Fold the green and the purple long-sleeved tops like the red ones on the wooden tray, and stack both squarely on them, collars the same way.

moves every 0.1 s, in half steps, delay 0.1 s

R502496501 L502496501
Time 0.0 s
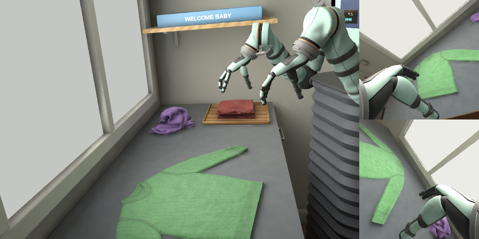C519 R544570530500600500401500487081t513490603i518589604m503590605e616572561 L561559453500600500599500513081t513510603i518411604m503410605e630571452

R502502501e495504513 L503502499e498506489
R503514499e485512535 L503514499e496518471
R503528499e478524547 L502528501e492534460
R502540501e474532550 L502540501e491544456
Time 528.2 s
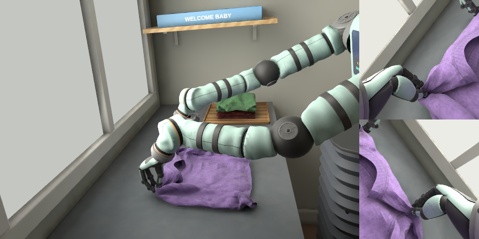C519 R483619515507600500400507498000t513533605i519543606m505543606e573559537 L471619455506600498593493464000t513470605i519459605m504461606e555569412

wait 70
R504500501 L503500499
R502506501 L503506499
R501508503 L500508500
R503506503 L501506498
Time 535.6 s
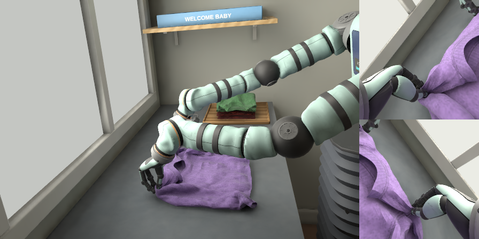C519 R483620515507600500400507498000t513533605i519543606m505543606e573559535 L471620455506600498593493465000t513470605i519459605m504461606e555569412

L503502499
hold
hold
Rt503526488
Rt502517492i498490495m499497497 Lt502481492i498510495m500503497
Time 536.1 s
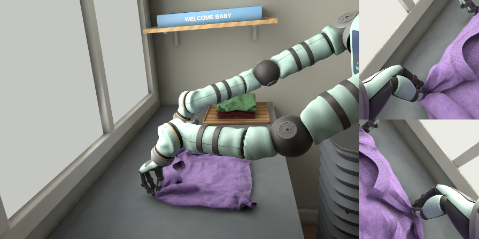C519 R482621515507600500400507498000t513533605i519543606m505543606e573559534 L471621455506600498593493465000t513470605i519459605m504461606e555569413

Rt500500498i499504499m499508499 Lt500497498i499494500m499490500
Rt500488500i499514500m499513500 Lt499509499i500484501m500485500
Rt500485500i499515499m499515500 Lt499512500i499483500m500481500
Rt500486500i500514499m499510500 Lt499514501i498485499
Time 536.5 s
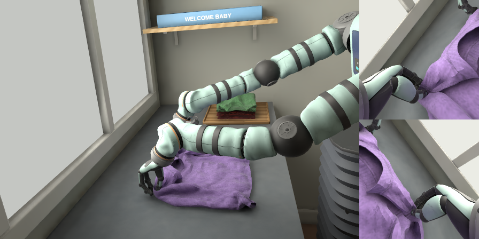C519 R482621515507600500400507498010t513529604i518551605m504552605e573559534 L471621455506600498593493465009t513472604i519450606m503450605e555569413

Rt500494500i500506500 Lt500506500i499494499m500493500
Ri500501500m500501500 Lt500502500i499499500m500499500
hold
hold
Li500501500
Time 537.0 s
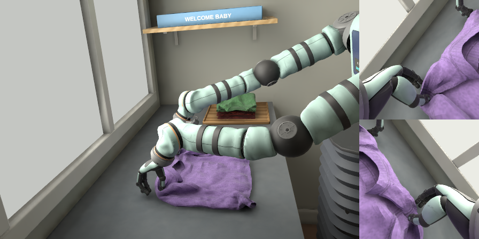C519 R482621515507600500400507498027t513520604i518559605m503559605e573559534 L471621455506600498593493465027t513480604i518441605m503441605e555569413

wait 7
R509494499 L504494500
hold
hold
hold
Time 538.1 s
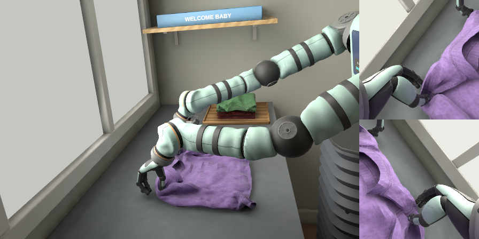C519 R483621515507600500400507498027t513520604i518559605m503559605e573559535 L471621455506600498593493465027t513480604i518441605m503441605e555569413

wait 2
R506486500501500503500t500497500i500503500m500503500 L504486500499500502500t500503500i500497500m500497500
R506474500500500504500 L504474500500500504500
R507462503499500508500 L508462497503500508500t500502500
R511454504498500510500 L510456495505500508500
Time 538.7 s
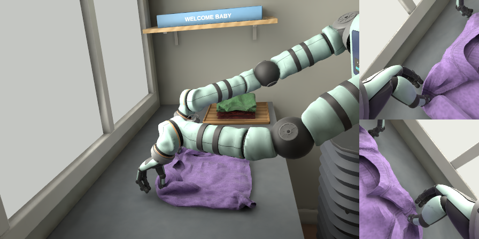C519 R483619515505600500400505498030t513518604i518561605m503561605e574560538 L471619455505600498593495465030t513482604i518439605m503439605e556569411

R515456506501500509500 L511456493503502510500
R517462506501498509500 L514460492503504510500
R524466509499494508500 L518464486503506508500
R534466513499492508500e521508551 L525468484504510506500
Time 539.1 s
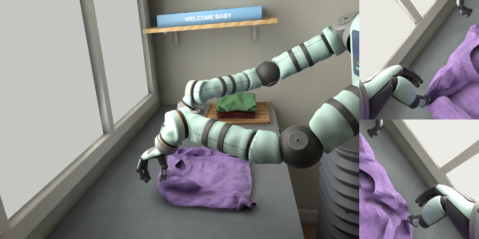C519 R485610516498600500400498497032t513517604i518562605m503562605e577562548 L473610453497600501593503463032t513483604i518438605m503438605e558572405

R541470516500492506500e526508555 L534470479502512505500
R545474517499490504500 L537474476502514505500
R539482515499490504500 L531482480501512503500
R530488511499494502500 L523486485502508501500
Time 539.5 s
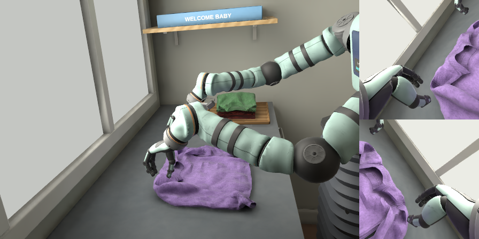C519 R493604519492600500401492491032t513517604i518562605m503562605e583565560 L479604449493600503589508455032t513483604i518438605m503438605e562575395

R516494508500496500500 L512492492502504501500
R506496502 L505498498500502500500
L503498499
hold
